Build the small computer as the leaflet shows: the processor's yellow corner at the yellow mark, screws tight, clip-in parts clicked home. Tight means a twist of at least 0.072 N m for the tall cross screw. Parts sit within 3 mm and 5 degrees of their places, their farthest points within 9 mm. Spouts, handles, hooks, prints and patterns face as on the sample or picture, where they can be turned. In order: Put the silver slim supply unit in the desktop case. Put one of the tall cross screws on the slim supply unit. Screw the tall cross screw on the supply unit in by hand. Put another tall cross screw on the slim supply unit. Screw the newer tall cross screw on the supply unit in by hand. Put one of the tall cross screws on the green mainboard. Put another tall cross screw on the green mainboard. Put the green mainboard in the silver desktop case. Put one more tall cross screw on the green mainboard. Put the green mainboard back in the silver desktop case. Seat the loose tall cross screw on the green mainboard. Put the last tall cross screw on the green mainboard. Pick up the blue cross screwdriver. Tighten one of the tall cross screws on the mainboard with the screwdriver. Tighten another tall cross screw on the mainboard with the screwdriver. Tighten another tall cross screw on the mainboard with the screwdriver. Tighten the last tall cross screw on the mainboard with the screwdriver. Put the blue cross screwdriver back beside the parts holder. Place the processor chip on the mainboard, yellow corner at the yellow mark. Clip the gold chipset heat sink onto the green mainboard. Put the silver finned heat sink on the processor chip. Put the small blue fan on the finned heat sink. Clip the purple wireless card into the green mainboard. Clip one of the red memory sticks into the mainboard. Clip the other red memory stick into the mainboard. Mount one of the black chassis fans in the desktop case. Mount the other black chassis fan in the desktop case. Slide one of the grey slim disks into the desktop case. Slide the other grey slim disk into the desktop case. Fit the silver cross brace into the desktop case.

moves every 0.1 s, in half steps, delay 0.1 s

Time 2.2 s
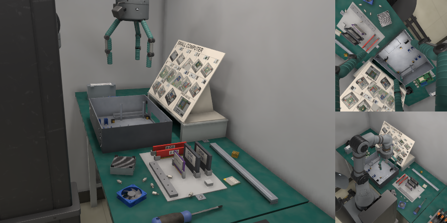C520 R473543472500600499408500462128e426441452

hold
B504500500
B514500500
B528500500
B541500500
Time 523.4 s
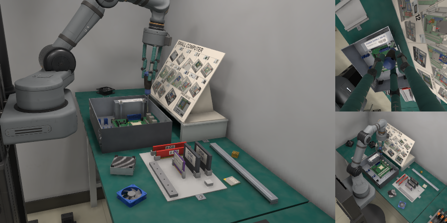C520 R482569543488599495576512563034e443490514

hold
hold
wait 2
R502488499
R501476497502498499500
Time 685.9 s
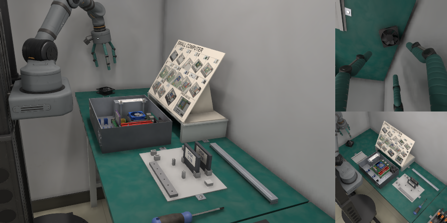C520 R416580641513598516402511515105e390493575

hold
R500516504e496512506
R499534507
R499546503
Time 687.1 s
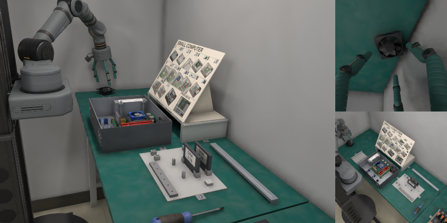C520 R416605642512598516402510514105e390503581

R501548497
R500536500
R501524502
R500510500
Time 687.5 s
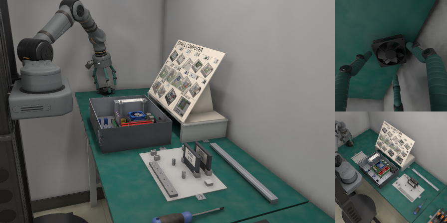C520 R416613642512598516402510514105e391507584

R500502500
hold
R500500500500502500481
hold
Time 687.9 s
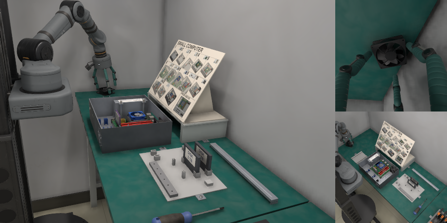C520 R416614642513598517402510515105e391508584

hold
hold
hold
hold
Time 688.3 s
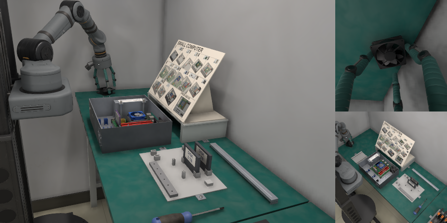C520 R415614642513598516402510515094e391508584

R500500500500500500492
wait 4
R502486499
R502472495
R506472483
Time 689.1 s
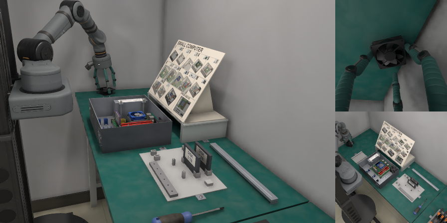C520 R416613642513598517402510515093e391507584

R511486470
R520500453
R523510445
R521514451
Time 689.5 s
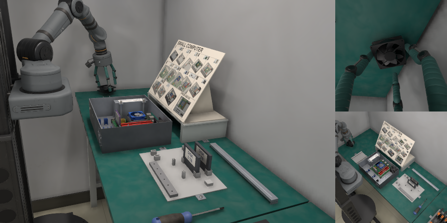C520 R418610635512598517402510515093e392503579

R514512464497500499500
R508506482
hold
hold
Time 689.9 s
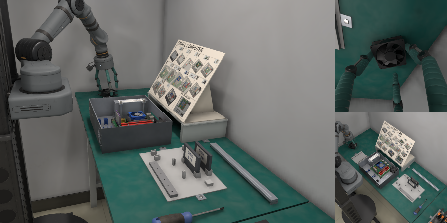C520 R421612628513598516402510515093e394501576

R500500500
hold
R499506498499500503500
R499512496496502506500
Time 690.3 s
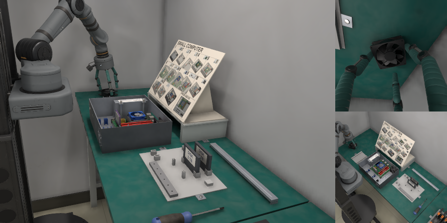C520 R421612628513598516402510515093e394501576

R499514498
R500512500
R498508501
hold
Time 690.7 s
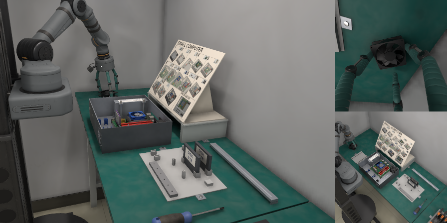C520 R421615627511598514402508516093e396502578

hold
R500504500
R500502500500500500512
R500500500
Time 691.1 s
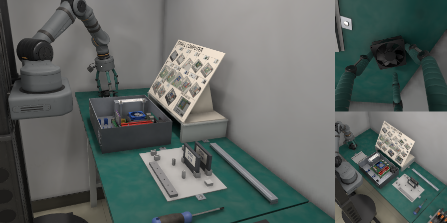C520 R421615627511598514402508516094e396502578

hold
hold
R500500500
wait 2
R500484500
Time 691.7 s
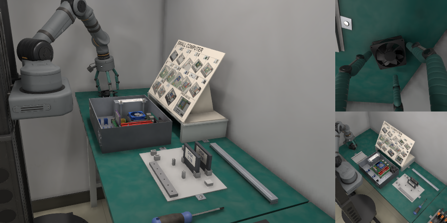C520 R422615627511598514402508516106e396502578

R500468500500502500500
R499472498501508502500
R500484500501518504500
R500494500500528506500
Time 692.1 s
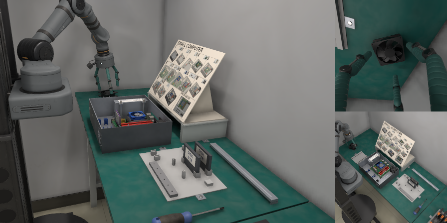C520 R421610627511598514402508518106e395500576

R500494500499540509500
R499494498498554512500
R499494498499566513500
R499494498499572513500
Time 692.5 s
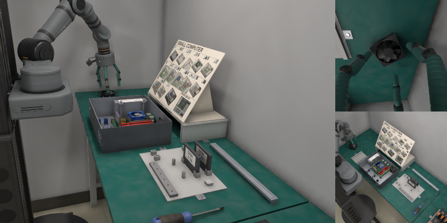C520 R421608627508599511411502546106e396500576

R497494499498576512500
R497494499496576510500
R497494497496576510500
R497496497496576510500
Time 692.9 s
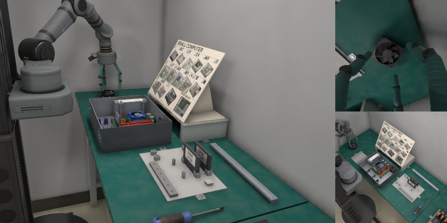C520 R421607626504600506449497586106e397502578

R497496497495576509500
R497498497492576507500e502518506
R496500495491576506500
R493502494491576506500
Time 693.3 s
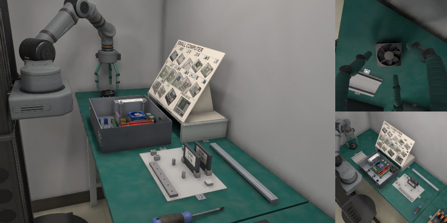C520 R420606626500600500504500600106e398504579

R496502495491576504500
R499504496490576502500
R497504497490576502500
R494504496488576503500
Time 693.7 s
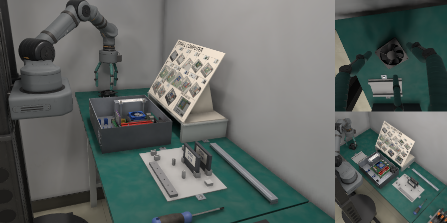C520 R420607625496600494557507582106e400507581

R496502495487576501500
R497502497487576499500
R497502497486574497500
R497504497486568497500e506522510
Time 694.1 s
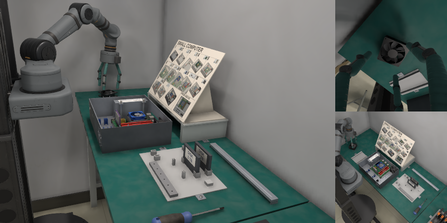C520 R419607624491599489592512537106e402511584

R496504495486560497500
R497502497490546497500
R499500498493532499500
R499500498496516500500
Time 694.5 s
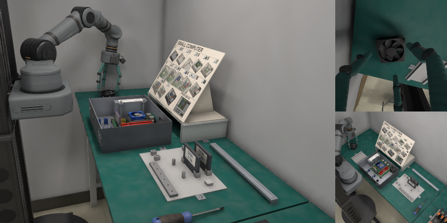C520 R418608623488598485599511492106e403514585

hold
R498500501500500500500
hold
R500502500
R502518499
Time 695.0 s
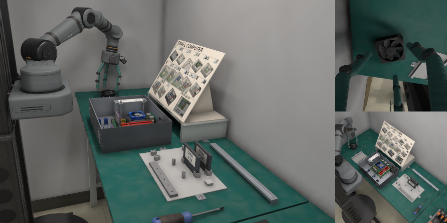C520 R418608623487598484598511485106e404515586

R504532500500502500500
R504534500
R503524501
R500512500
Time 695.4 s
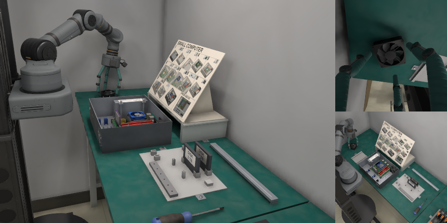C520 R419613623487598484598511484106e405518587

hold
hold
R500500500499500498486
hold
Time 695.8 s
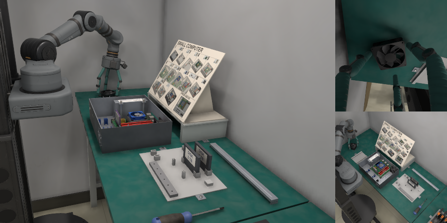C520 R419614623487598484598511484106e405518587

hold
hold
hold
hold
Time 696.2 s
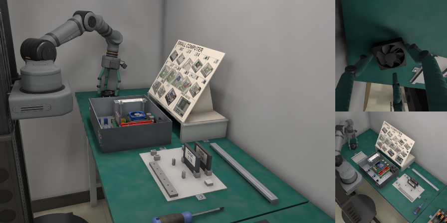C520 R419614623487598484598510484094e404518587

R500482500
R499464498501498502500
R494456496503484503500
R486460493506470504500
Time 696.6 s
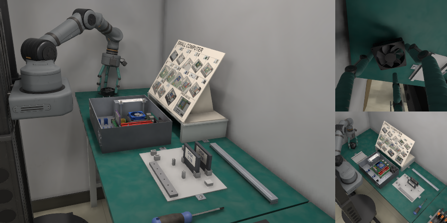C520 R419610623487598484598511486094e404516586

R469464487509452505500
R455466479509440507500
R446468474509432507500
R443472471509428507500
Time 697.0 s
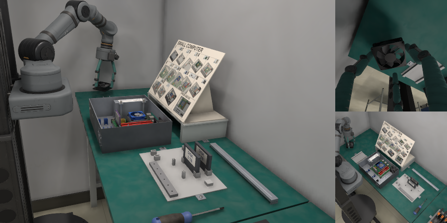C520 R411602619488598486596515524094e399508582

R441474470510426509500e461446468
R441474470510426509500e465446467
R443474471509426507500e465450467
R441474470509426507500
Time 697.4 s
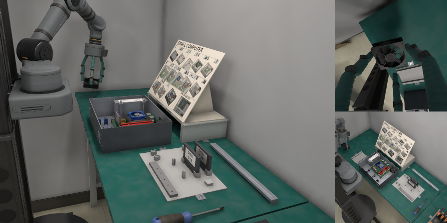C520 R399597613490599488568516572094e390496575

R439474471509426507500
R439474471509426505500e466464464
R439474471509426505500
R442476469507428506500
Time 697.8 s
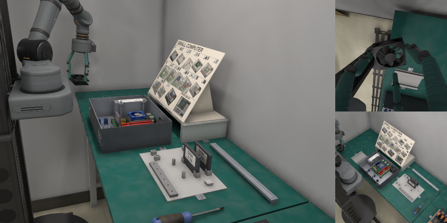C520 R386591606492599490519511598094e381488566

R446476472507432506500
R450478477506440504500
R463484483503456503500
R476490488501470502500
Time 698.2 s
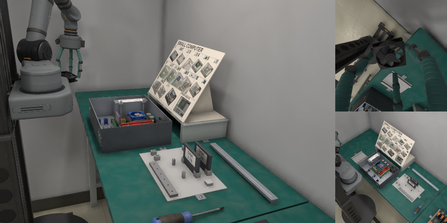C520 R375586601494599492471506596094e375482558

R489496494501486502500
R497498499501496502500
hold
hold
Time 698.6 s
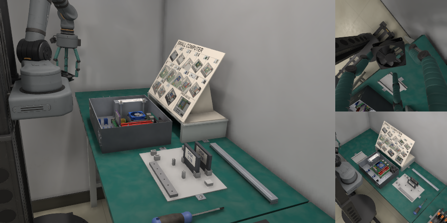C520 R373585599493599492462505592094e373481556

hold
B500496500
B500489500
B500481500
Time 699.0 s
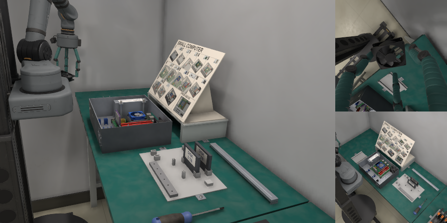C520 R373586599493599492462505592094e373481555

B500473500
B500466500
B500459500
B500452500
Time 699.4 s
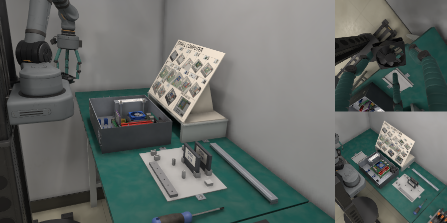C520 R378586587493599492462505592094e377481546

B500446500
B500442499
B500438499
B499434500
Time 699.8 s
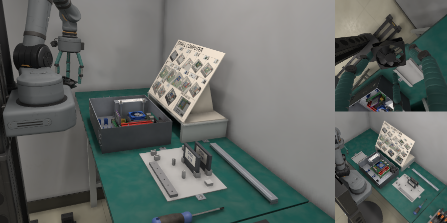C520 R387586566493599492462505593094e386481525

B499431500
B500429500
B501427500
B500427500
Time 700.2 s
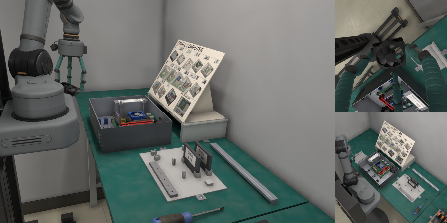C520 R398586538493599492462505593094e397481498

B499428499
B500430499
R500500500 B500433500
B500436500
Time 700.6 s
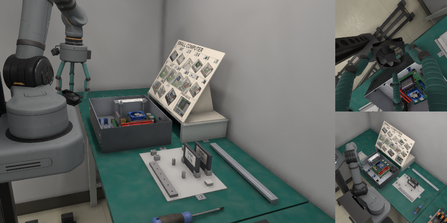C520 R410585509493599492462505593094e409481469

B500440500
B500445500
B500450500
B500456500
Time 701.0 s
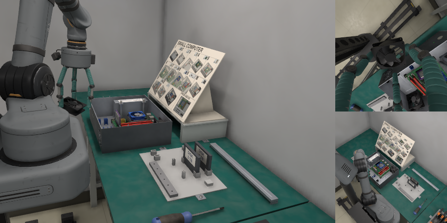C520 R419585486493599492462505593094e419481445

B500463500
B500471500
B500478500
B500485500
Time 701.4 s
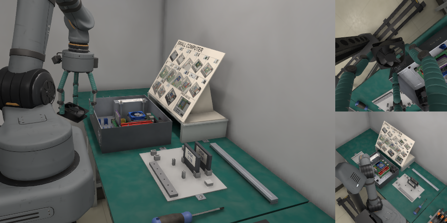C520 R425585472493599492462504593094e425481429

hold
hold
hold
hold
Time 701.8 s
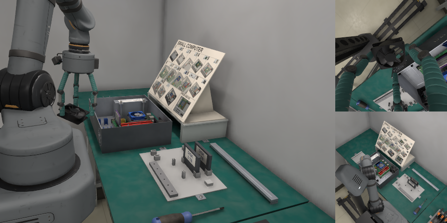C520 R426586470493599492462505593094e426481426

hold
R512498502502488499500
R525498507503474501500
R542496513505456502500
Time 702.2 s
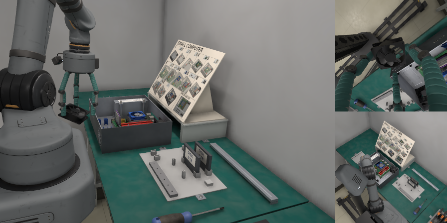C520 R427585470494600493457504590094e426481426

R554494517505442502500
R563492518507432501500
R566492519507426501500
R568492520507424501500
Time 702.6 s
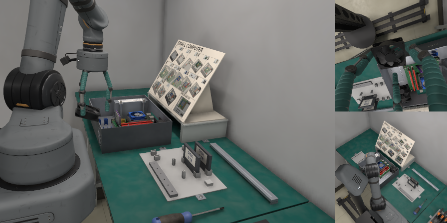C520 R439584474495600494422500563094e433481428

R571492521507424501500
R571492521507424501500
R568492520506424500500
R568494520506424500500
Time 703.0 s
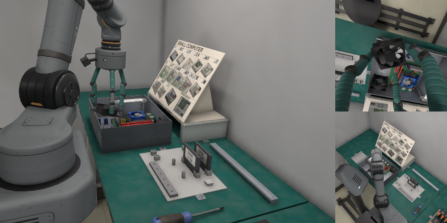C520 R454582478496600496401497511094e443482430

R571496521506424498500
R571502521506424498500
R566510519504424499500e540512518
R556520516504430499500e533514519
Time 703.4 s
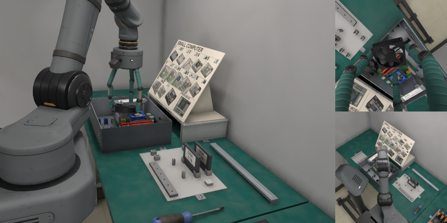C520 R469582483498600498410498456094e453483433

R544528513503438497500
R527532508503452497500
R512528504504468499500
R503516501502484499500
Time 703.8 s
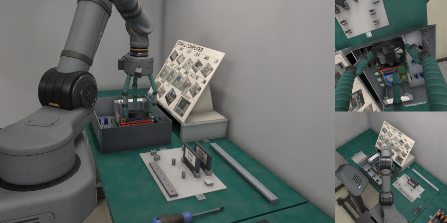C520 R477588485500600500436500423094e459486437

hold
hold
hold
R500500500
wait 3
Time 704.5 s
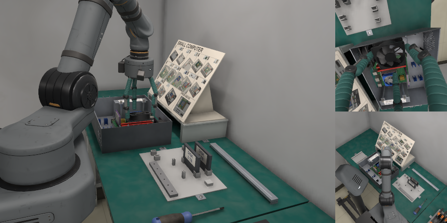C520 R477590485500600500439500421094e460486438

R497510499
R497520497
R499522496
R499518498
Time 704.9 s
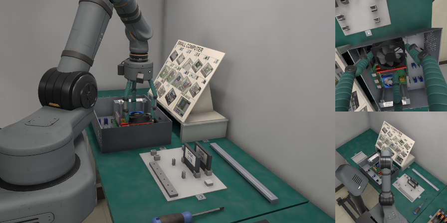C520 R477593485500600500439500421094e460487439

R500516500
R501520497
R501518497
R502514495
